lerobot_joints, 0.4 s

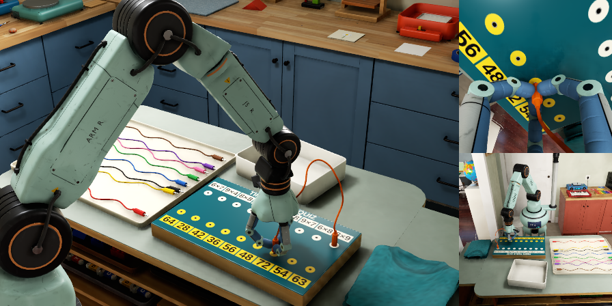R joints 26 28 110 7 34 32, 402 -203 857, 1 0 -100, 45 -89 0, 7, tips 0 -10 133, 11 5 134, -11 6 134. Torso joints 249. Base. Camera -496 -724 1669, 71 50 -49, 57 -82 -2
{"j1.pos": 25.6, "j2.pos": 27.9, "j3.pos": 109.5, "j4.pos": 7.2, "j5.pos": 34.3, "j6.pos": 32.0, "grip.pos": 5, "thumb_x.pos": 0.0, "thumb_y.pos": -9.8, "thumb_z.pos": 133.0, "index_x.pos": 10.9, "index_y.pos": 4.9, "index_z.pos": 134.1, "middle_x.pos": -11.0, "middle_y.pos": 5.7, "middle_z.pos": 133.6, "t1.pos": 248.5, "forward.pos": 0.0, "left.pos": 0.0, "turn_left.pos": 0.0}

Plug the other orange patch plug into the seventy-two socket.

{"j1.pos": 25.6, "j2.pos": 27.6, "j3.pos": 109.4, "j4.pos": 7.2, "j5.pos": 34.7, "j6.pos": 32.0, "grip.pos": 11, "thumb_x.pos": 0.0, "thumb_y.pos": 10.0, "thumb_z.pos": 115.5, "index_x.pos": -17.1, "index_y.pos": -9.9, "index_z.pos": 105.4, "middle_x.pos": 15.8, "middle_y.pos": -9.2, "middle_z.pos": 105.9, "t1.pos": 248.6, "forward.pos": 0.1, "left.pos": -0.1, "turn_left.pos": 0.0}
